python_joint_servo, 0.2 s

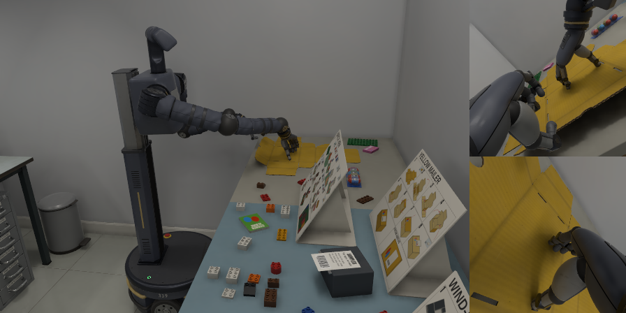R joints 68 -3 -82 40 89 -43 -51, 652 106 14, 23 -1 -97, 17 99 3, 93, tips 9 -9 123, 19 103 125, 4 96 125, -12 99 122, -28 99 105. L joints -6 24 -6 125 16 -47 10, 512 214 76, 50 -10 -86, -84 18 -51, 29, tips 16 -17 107, 16 -78 108, 6 -43 74, -10 -40 66, -22 -39 60. Torso joints 683. Base. Camera 550 -1775 726, -9 93 -36, 100 8 -5
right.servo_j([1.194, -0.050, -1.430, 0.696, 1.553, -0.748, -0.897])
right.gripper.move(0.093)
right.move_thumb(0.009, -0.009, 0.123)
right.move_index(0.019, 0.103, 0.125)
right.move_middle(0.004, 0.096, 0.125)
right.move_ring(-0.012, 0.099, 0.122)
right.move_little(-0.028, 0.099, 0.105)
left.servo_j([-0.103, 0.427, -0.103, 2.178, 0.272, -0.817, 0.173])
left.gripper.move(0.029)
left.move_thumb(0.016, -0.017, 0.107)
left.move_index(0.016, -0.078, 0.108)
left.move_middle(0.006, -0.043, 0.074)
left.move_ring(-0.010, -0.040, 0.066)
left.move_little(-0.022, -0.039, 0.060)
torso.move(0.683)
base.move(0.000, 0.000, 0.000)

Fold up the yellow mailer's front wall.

right.servo_j([1.159, -0.109, -1.400, 0.549, 1.601, -0.760, -1.027])
right.gripper.move(0.077)
right.move_thumb(0.015, 0.007, 0.126)
right.move_index(0.021, 0.097, 0.127)
right.move_middle(0.004, 0.095, 0.125)
right.move_ring(-0.012, 0.100, 0.122)
left.servo_j([-0.184, 0.562, -0.049, 2.190, 0.432, -0.727, 0.141])
left.move_thumb(0.016, -0.016, 0.107)
left.move_middle(0.006, -0.043, 0.075)
left.move_little(-0.021, -0.039, 0.060)
torso.move(0.681)
